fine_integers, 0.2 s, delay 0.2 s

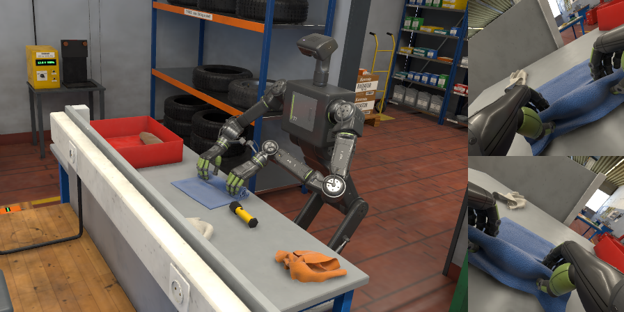R 508 -75 877, 20 21 -96, 96 14 23, 23, tips 15 26 125, 21 64 126, 4 65 125, -13 64 122, -28 65 109. L 483 71 878, 24 -14 -96, -97 -14 -22, 23, tips 15 -28 125, 21 -64 126, 4 -67 126, -13 -64 122, -27 -66 109. Base. Camera 1439 1481 1670, -52 -78 -36, -84 53 8
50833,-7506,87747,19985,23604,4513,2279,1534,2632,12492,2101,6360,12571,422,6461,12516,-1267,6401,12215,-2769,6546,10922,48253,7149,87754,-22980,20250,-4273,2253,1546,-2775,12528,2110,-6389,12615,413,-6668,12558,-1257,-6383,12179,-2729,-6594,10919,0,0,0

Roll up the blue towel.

50751,-7588,87651,19947,23570,4614,498,1534,2632,12392,2111,5458,12484,421,5690,12515,-1269,5628,12204,-2774,5738,10923,48237,7217,87706,-22864,20180,-4360,90,1546,-3475,12428,2122,-5397,12496,413,-5678,12499,-1256,-5677,12179,-2731,-5785,10919,9,1,0
